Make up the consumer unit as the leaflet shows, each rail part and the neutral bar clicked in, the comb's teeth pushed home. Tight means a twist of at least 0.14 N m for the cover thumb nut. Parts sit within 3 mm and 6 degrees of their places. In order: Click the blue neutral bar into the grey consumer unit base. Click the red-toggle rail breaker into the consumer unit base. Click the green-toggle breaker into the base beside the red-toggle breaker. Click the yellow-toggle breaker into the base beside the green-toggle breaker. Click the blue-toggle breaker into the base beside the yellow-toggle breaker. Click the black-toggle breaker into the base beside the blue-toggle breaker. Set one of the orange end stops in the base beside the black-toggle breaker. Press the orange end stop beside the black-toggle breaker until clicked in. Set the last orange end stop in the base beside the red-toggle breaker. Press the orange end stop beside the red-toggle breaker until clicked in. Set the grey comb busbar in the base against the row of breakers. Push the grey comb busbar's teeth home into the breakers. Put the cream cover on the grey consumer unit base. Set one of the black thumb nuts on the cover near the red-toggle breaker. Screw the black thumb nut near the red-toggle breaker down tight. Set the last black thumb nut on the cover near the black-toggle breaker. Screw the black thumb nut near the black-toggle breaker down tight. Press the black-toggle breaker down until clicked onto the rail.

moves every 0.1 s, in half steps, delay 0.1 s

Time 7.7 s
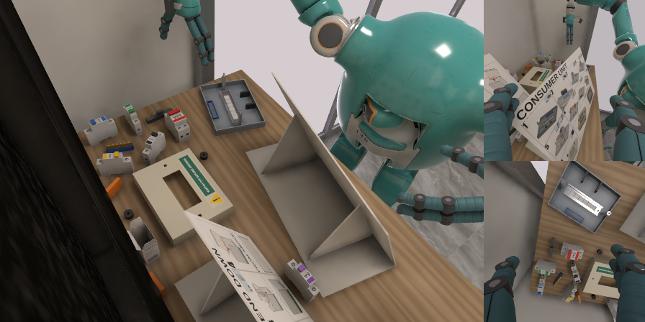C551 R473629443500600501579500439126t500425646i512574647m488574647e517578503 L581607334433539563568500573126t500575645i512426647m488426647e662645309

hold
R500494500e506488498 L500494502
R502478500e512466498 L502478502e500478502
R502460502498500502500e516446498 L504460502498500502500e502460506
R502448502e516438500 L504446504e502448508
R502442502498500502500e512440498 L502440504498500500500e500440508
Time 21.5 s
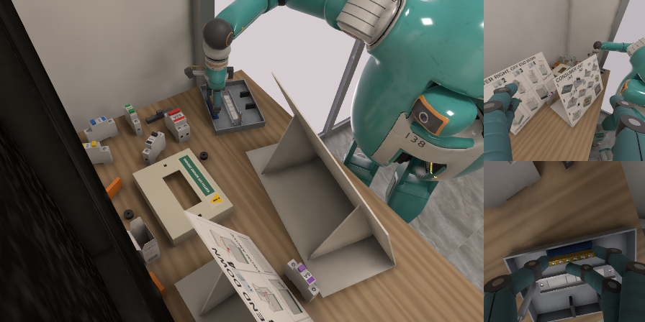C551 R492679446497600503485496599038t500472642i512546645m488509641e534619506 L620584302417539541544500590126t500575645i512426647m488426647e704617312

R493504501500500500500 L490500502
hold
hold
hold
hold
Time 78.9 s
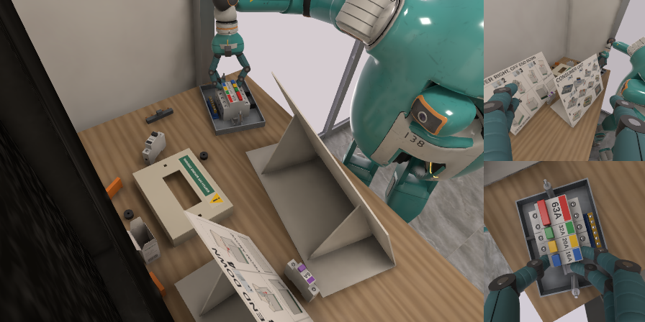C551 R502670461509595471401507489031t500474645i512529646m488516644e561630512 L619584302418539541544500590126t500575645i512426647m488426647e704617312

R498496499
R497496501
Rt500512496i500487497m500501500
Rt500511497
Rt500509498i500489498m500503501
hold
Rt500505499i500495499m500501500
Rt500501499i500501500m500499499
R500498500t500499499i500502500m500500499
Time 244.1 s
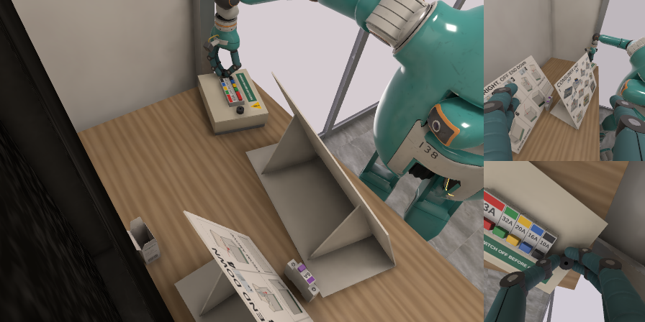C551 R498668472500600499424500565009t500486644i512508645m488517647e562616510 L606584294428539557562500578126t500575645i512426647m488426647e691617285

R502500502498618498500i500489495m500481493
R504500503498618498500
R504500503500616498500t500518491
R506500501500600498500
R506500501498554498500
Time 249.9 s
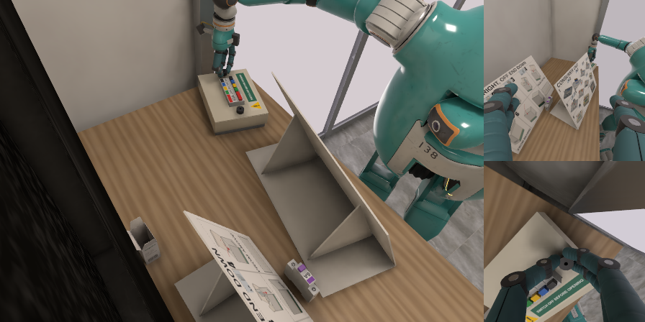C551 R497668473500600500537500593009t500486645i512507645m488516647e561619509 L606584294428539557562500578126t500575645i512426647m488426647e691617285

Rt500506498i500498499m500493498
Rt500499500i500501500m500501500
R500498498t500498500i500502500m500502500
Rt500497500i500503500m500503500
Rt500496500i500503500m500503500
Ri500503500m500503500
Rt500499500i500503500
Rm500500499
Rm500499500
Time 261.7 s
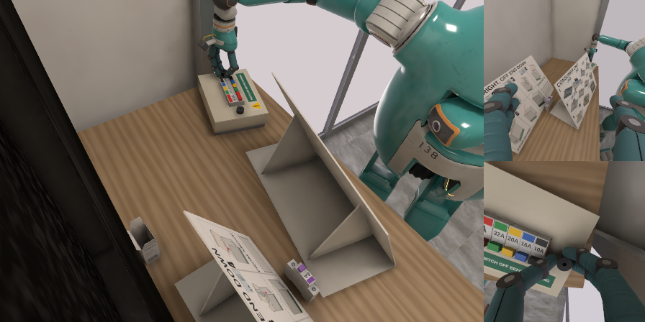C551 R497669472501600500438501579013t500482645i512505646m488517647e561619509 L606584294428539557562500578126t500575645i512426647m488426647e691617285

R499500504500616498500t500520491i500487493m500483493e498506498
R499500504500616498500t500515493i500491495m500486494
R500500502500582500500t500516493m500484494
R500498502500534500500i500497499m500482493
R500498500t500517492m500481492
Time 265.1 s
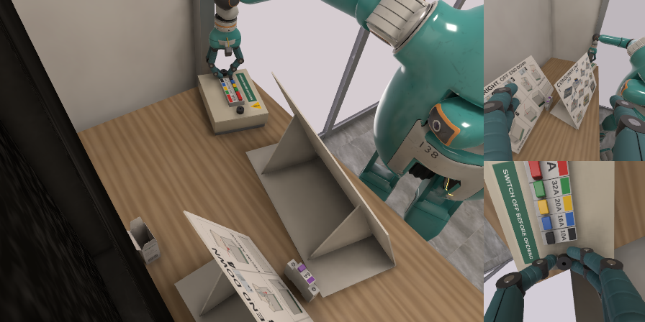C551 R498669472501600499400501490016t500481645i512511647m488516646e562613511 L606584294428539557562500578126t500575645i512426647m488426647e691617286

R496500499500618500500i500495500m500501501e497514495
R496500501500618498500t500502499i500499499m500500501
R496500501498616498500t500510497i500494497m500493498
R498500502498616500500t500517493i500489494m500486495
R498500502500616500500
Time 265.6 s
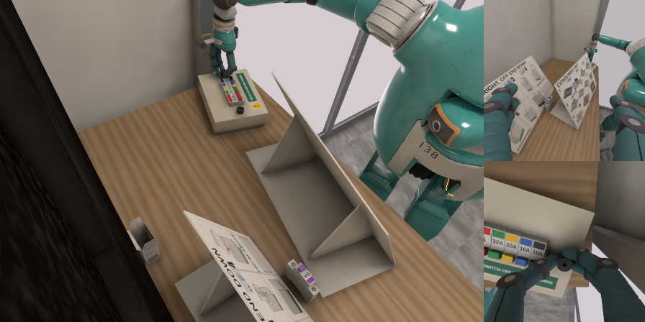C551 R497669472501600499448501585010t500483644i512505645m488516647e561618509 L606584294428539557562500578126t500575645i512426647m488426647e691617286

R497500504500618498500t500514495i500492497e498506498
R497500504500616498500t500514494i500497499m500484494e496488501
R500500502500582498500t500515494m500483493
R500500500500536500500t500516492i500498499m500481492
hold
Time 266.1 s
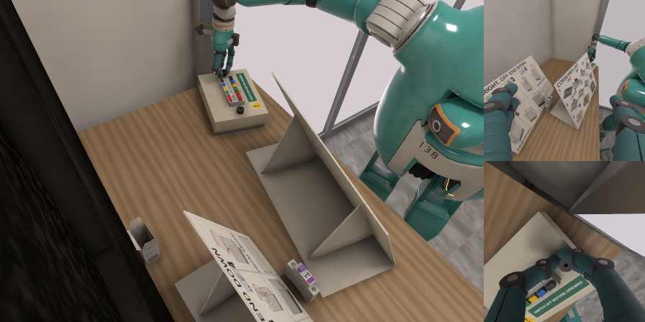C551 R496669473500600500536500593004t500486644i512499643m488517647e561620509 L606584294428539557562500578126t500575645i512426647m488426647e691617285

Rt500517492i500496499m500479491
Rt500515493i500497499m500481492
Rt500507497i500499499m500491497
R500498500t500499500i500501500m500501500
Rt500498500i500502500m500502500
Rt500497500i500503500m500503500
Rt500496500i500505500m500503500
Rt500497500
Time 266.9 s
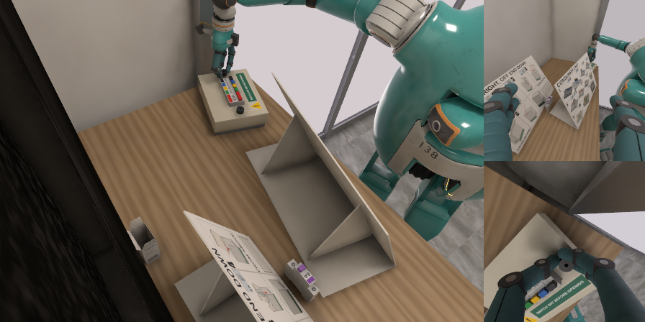C551 R496669473500600500537500593008t500484644i512500643m488519647e561620509 L606584294428539557562500578126t500575645i512426647m488426647e691617285

Rt500500499m500501500
Rt500502500i500503501m500498500
R500496500500480500500
R500490498500454500500
R502488498500424500500
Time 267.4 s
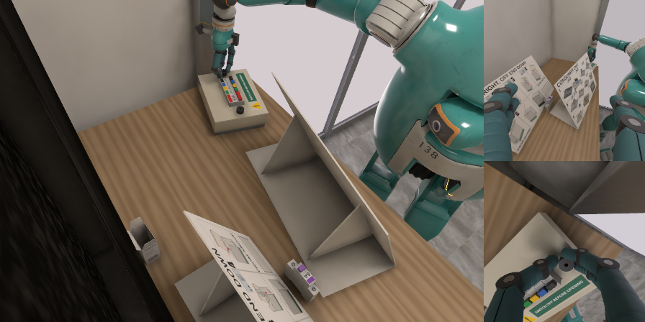C551 R496669473500600500531500595012t500483644i512504643m488520647e561619509 L606584294428539557562500578126t500575645i512426647m488426647e691617285

R502490498500398502500
R503494496500386502500e501474506
R503498496500386502500i500499500
R504500499500384502500t500499500i500507501
R504500499502382502500t500498501i500511502
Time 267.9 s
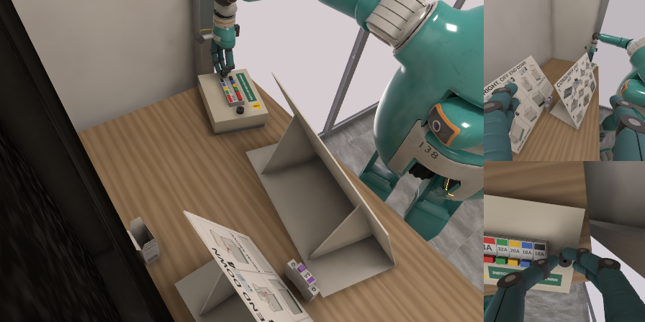C551 R497666472500600499443501582011t500484644i512505644m488519647e561614510 L606584294428539557562500578126t500575645i512426647m488426647e691617286

R504500501502382502500t500497501i500511502
R504502503500384500500i500508502
R504504503500384500500i500505501
R502508502500384502500t500501501i500500501m500497500
R502510502500402502500t500504501i500496501m500494500e504504501
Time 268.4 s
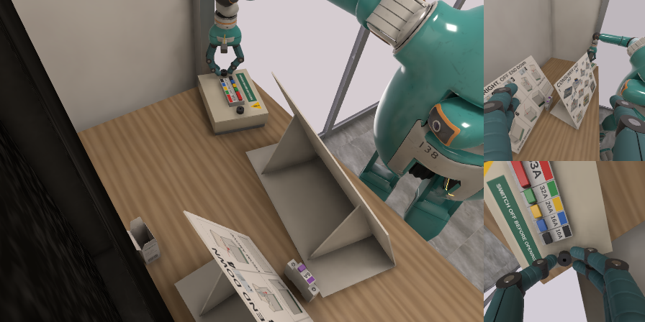C551 R498667473501600500401500485020t500481645i512517646m488519647e562610511 L606584294428539557562500578126t500575645i512426647m488426647e691617286

R502512502502430500500i500496500e504520499
R500508500500494500500t500501500i500495500m500494500e501522496
R498504498500568500500t500499499i500494499m500499499e499520496
R498502498500608498500i500495500
R496502497498618498500t500509497i500498499m500493497e498510498
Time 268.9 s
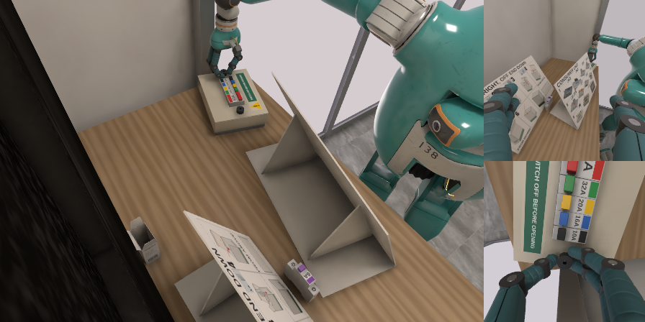C551 R498669473500600500409500458015t500482646i512512647m488515648e562614511 L606584294428539557562500578126t500575645i512426647m488426647e691617285

R496500499498618498500t500517494i500495497m500486495
R496500499500616498500t500524489i500490494m500482493
R494500499500616500500i500488494m500481492
R494500501500618500500e499514496
R493500503500618498500i500492497
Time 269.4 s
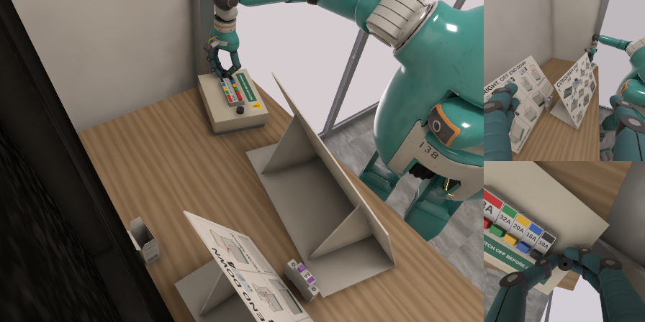C551 R497669472500600499422501563009t500485645i512507644m488514646e562618509 L607584294428539557562500578126t500575645i512426647m488426647e691617285

R495500503500618498500t500519491i500496498m500482493
R497500504500618500500t500521490i500495498m500481492e500510498
R497500504498616500500i500496498
R497500504498582500500t500520491
R498500502500534500500t500520490i500494497
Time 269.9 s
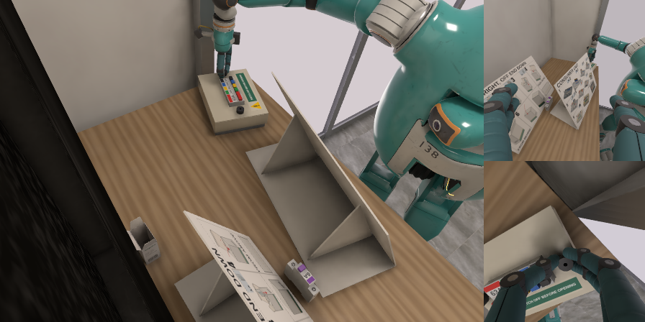C551 R497669473500600500522500597008t500486645i512506644m488515647e561622508 L607583294428539557562500578126t500575645i512426647m488426647e691617286

Ri500495498m500479491
R498500500500500500500
hold
Rt500518492m500480492
Rt500508497i500498499m500491497
Rt500499500i500501500m500501500
Rt500498500i500502500m500502500
Rt500497500i500503500m500503500
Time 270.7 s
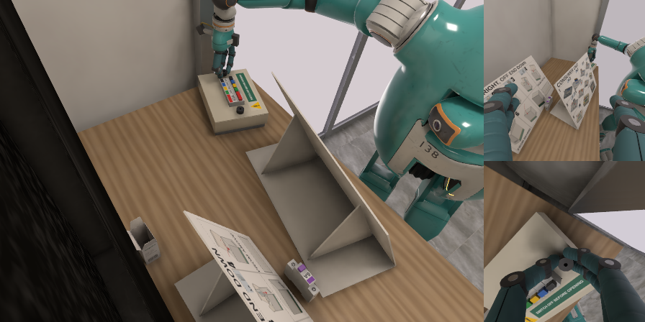C551 R497669473501600500537500593009t500485645i512507644m488516647e561623508 L607584294428539557562500578126t500575645i512426647m488426647e691617286

Rt500497500i500504500m500503500
hold
Rt500499500i500502500m500502500
R500500500m500502500
R500496500500480500500
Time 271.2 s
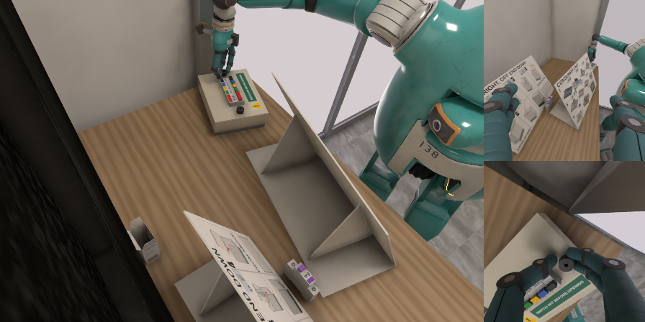C551 R496669473500600500537500593017t500481645i512511644m488520647e561623508 L606584294428539557562500578126t500575645i512426647m488426647e691617286

R502490498500454500500
R503488496500424502500i500505501m500499500
R503490496500398502500t500499500i500506502
R504494499500386502500i500507502
R502498498500384502500m500499500
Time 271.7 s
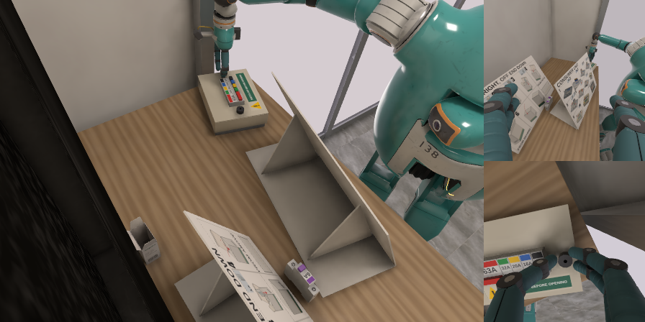C551 R497667473500600499472501596019t500481645i512515646m488520647e561619509 L606584294428539557562500578126t500575645i512426647m488426647e691617286

R502500498502384502500
R504500499502384502500e503472507
R504500501500382500500i500501500
R504500501500382500500
R502502500500384502500
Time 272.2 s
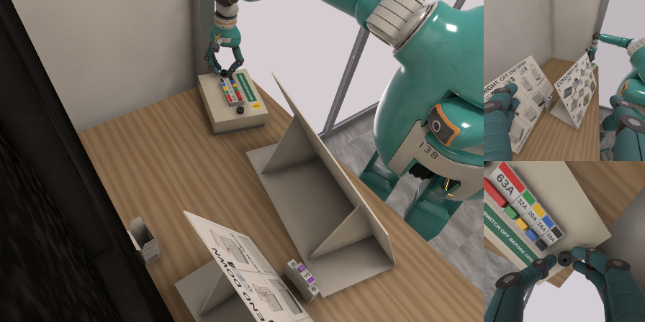C551 R498667472501600499402501518021t500480645i512518646m488519647e562613511 L606584294428539557562500578126t500575645i512426647m488426647e691617285

R502508502502386502500t500501500i500499500m500498500
R502512502502402502500t500504500i500495500m500494500
R502512502500428500500
R500508502500494500500t500499500i500495500m500494500
R498504500500568500500t500498500i500495500m500499500
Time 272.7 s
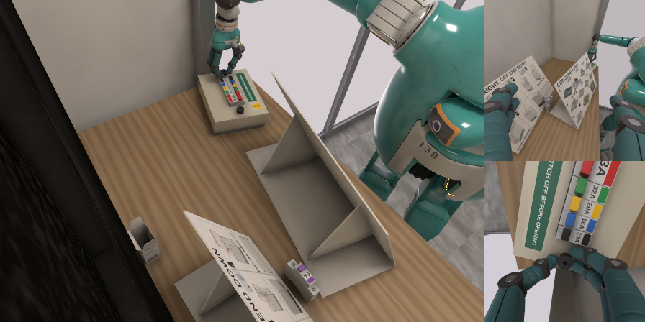C551 R498669473500600500421500439015t500483645i512515646m488515647e562611511 L607584294428539557562500578126t500575645i512426647m488426647e691617285

R498502498498608498500i500495500
R498502498498616498500i500495500
R498502500500616498500i500495500
R498502500500618498500i500495500
R498502502498618498500t500501500i500499500m500498500
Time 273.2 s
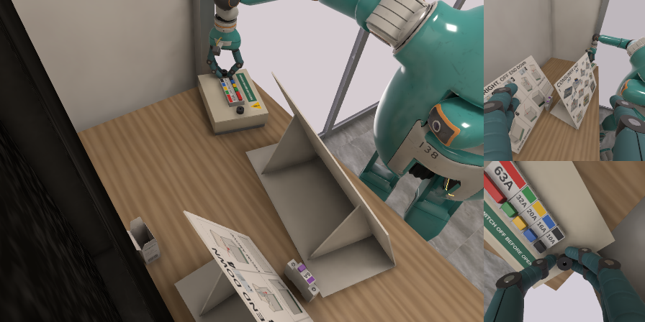C551 R498669472500600500406500534014t500480645i512508647m488516647e562615510 L606584294428539557562500578126t500575645i512426647m488426647e691617285

R500502502498618498500t500509497i500495497m500492497
R500502502500618498500t500517493i500490494m500485494e499516496
R500502502500618498500t500520491i500486493m500482493
R500502502498618498500t500518492i500488494m500482493
R500502502498616498500t500518492i500491496m500481492e502502500
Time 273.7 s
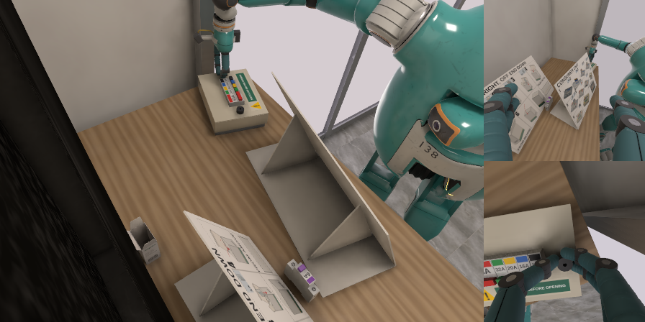C551 R497669473500600500490500599006t500485644i512502644m488515647e561620509 L606584294428539557562500578126t500575645i512426647m488426647e691617286

R502502500500582500500m500480492e501486504
R502502498500534500500i500493497
R500500498
hold
Rt500516493i500494498m500482493
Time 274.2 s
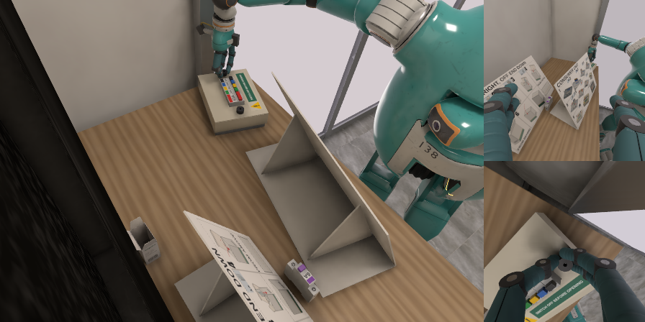C551 R497669473500600500537500593006t500485644i512502644m488515647e561620509 L606584294428539557562500578126t500575645i512426647m488426647e691617286

Rt500507497i500497499m500492497
Rt500499500i500500499m500501500
Rt500498500i500502500m500502500
Rt500497500i500503500m500503500
Rt500496500i500504500m500503500
Rt500497500m500503500
Rt500501500
Rm500502500
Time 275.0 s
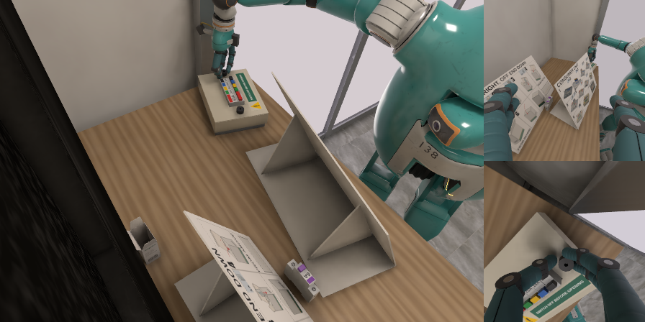C551 R496669473500600500537500593015t500480645i512505644m488519646e561620509 L606584294428539557562500578126t500575645i512426647m488426647e691617286

R502496500500480500500i500502500m500502500
R502490500500454500500i500503500
R502488498500424502500m500499500
R502490498502398502500i500501500
R502494498502386502500
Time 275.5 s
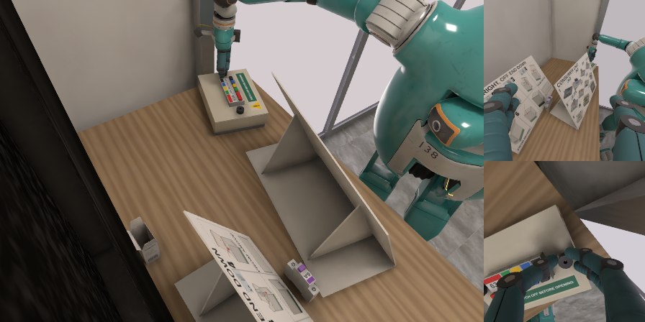C551 R497667473500600499494501600015t500482645i512509644m488520646e561618509 L606584294428539557562500578126t500575645i512426647m488426647e691617286

R502496498500384502500i500498500e501474506
R502498498500384500500
R502500498502384500500i500498500
R504502499500384502500
R504500501500382502500
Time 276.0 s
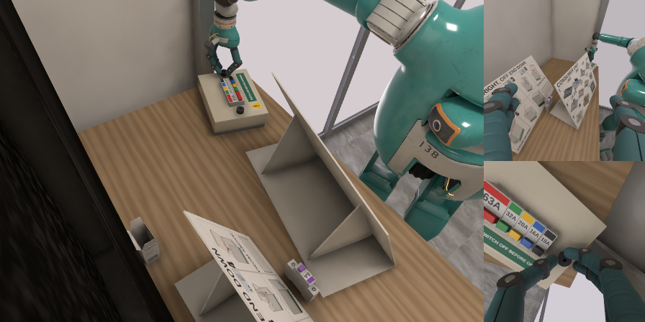C551 R498667472500600500408500539014t500483645i512508644m488519646e561612511 L606584294428539557562500578126t500575645i512426647m488426647e691617286

R504504503500384502500
R504508503500384502500t500498501i500503502m500499500
R504512503502402500500i500504502m500496500e504504501
R501514504502428500500
R498510502500492500500i500502501m500496500
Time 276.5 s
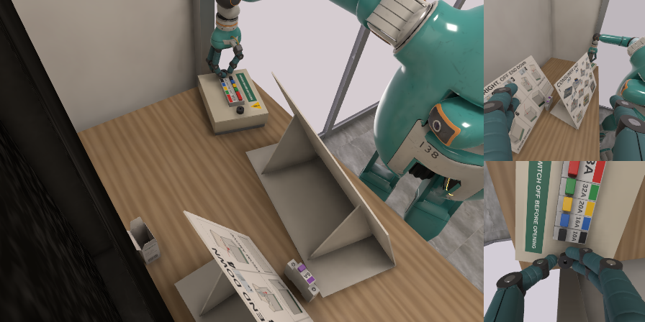C551 R499669473500600500418500443016t500481645i512510646m488518646e562610511 L606584294428539557562500578126t500575645i512426647m488426647e691617286

R498504500500568500500m500495500
R498502498500608498500m500495500
R498502500498618498500t500505499i500497499m500497499
R498502502498620498500t500513495i500491496m500491496
R498502502500620498500t500520491i500485493m500485493
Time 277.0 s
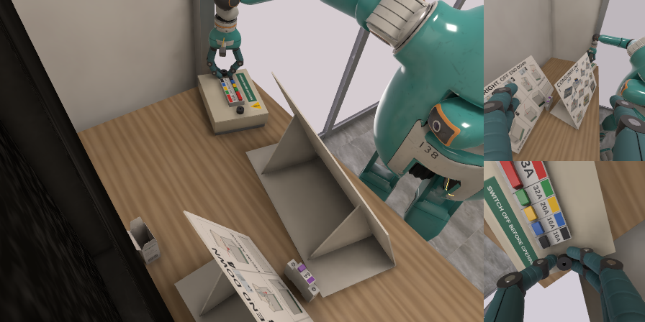C551 R498669472500600500401500511013t500482645i512510646m488515647e562614511 L606584294428539557562500578126t500575645i512426647m488426647e691617286

R496502499500620500500t500519491m500485494
R496500501498618500500t500514494i500490496m500489496
R496500501498600500500t500515494i500489496m500488496
R496500501500574498500t500514495i500491497m500490497
R496500501500562498500t500516494i500490496m500488496
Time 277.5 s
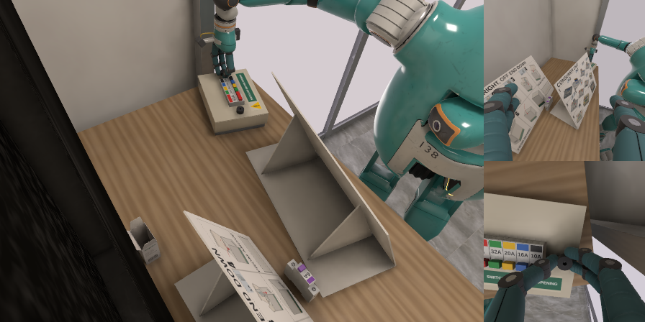C551 R497669473500600499459501591010t500484645i512508645m488514646e562620509 L607584294428539557562500578126t500575645i512426647m488426647e691617286

R498500502500558500500t500519492i500488495m500486495
R498502502500558500500t500520491i500487494m500485494
R498502502500558500500e499486504
R498500502500558500500e500472508
R498502502500558500500
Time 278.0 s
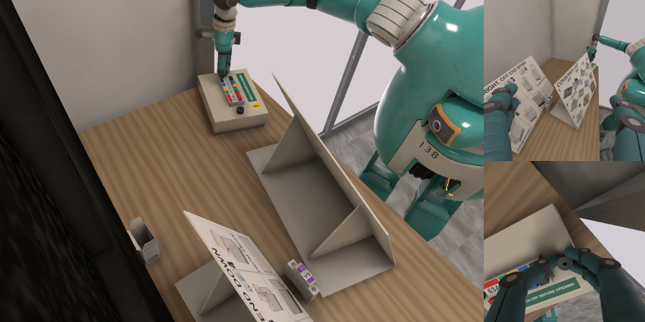C551 R497669473500600500514500599010t500484645i512508645m488514646e562621509 L607584294428539557562500578126t500575645i512426647m488426647e691617286

R496502501500540500500
R498500502498516500500
hold
R498502502500500500500
Rt500517492i500489495m500486495
Rt500508497i500495498m500494498
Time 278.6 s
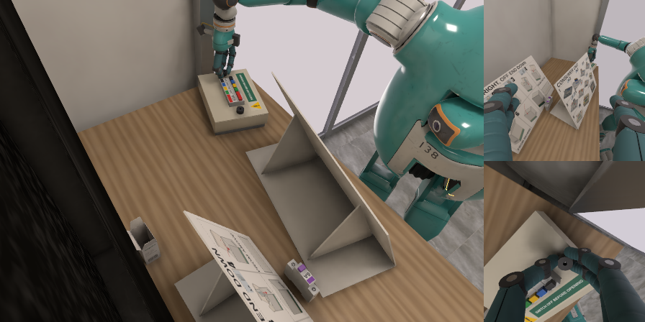C551 R497669473501600500537500593009t500484645i512508645m488514646e562620509 L607584294428539557562500578126t500575645i512426647m488426647e691617285

R498500502t500499500i500501500m500501500
Rt500498500i500502500m500502500
Rt500497500i500503500m500503500
R498500500t500497500i500503500m500503500
R498500500m500503500
Rt500500499
Rt500502500
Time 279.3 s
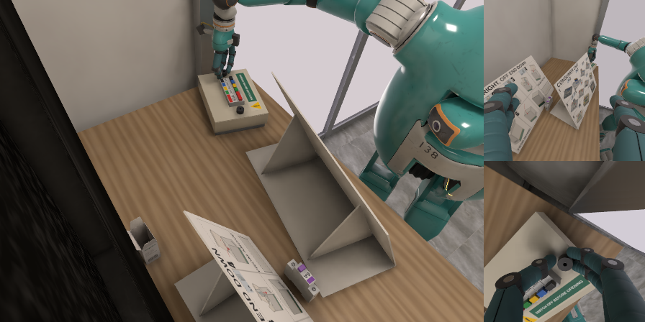C551 R497669473501600500537500593018t500479645i512512646m488518646e561620509 L606584294428539557562500578126t500575645i512426647m488426647e691617285

R500496498500480500500m500501500
R502490498500454502500t500501500
R502490498500424502500
R503492496502398502500i500504500m500499500
R503494496502386502500t500499500i500506500
